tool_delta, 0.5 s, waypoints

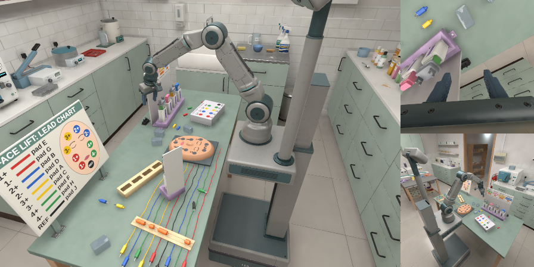R -289 622 1193, -20 96 20, -71 0 -70, 58. Base. Camera 831, -1 58 81, 100 1 0

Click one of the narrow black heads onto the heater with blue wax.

R480560575525467554490 B500500500
